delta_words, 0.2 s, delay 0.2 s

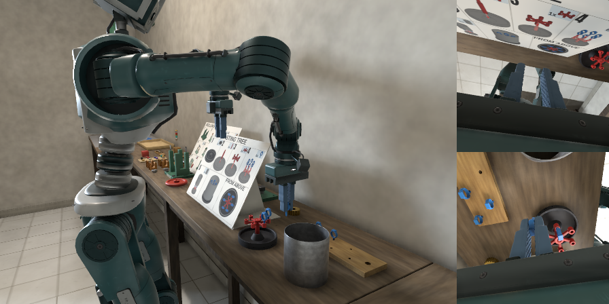R 150 300 769, 0 100 0, -87 1 -49, 8. L -30 138 1053, 1 100 0, 47 -1 -88, 25. Base. Camera 425, 0 19 98, 100 2 0

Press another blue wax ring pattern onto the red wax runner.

R left 78 up 24 away 19 ccw 1 close 8 L right 0 B500500500
